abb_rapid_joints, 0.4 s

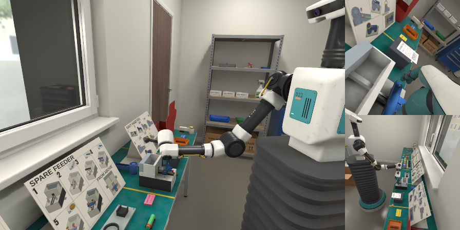R joints 27 5 64 -32 -104 107, 458 -383 883, -1 -2 -100, -41 -91 2, 88, tips 15 -4 124, 23 97 127, 6 100 125, -10 40 65, -22 39 59. Torso joints 451. Base. Camera 623 529 1424, -19 -94 -27, -98 18 4
MoveAbsJ [27.2,5.2,63.8,-31.8,-104.3,107.0], vmax, fine, tool0;
g_MoveTo 87.5;
Set_thumb [14.9,-4.3,124.0];
Set_index [23.3,96.9,126.9];
Set_middle [6.1,99.6,125.1];
Set_ring [-9.9,40.0,65.3];
Set_little [-21.7,38.7,59.0];
Set_torso [451.4];
Set_base [0.0,0.0,0.0];

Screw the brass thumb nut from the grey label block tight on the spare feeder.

MoveAbsJ [16.6,10.1,80.4,-28.7,-105.4,98.5], vmax, fine, tool0;
g_MoveTo 60.2;
Set_thumb [15.1,6.6,124.2];
Set_index [23.3,79.6,125.5];
Set_middle [6.0,79.5,125.1];
Set_ring [-9.9,39.8,65.7];
Set_little [-21.5,38.6,59.4];
Set_base [0.0,-0.1,0.0];
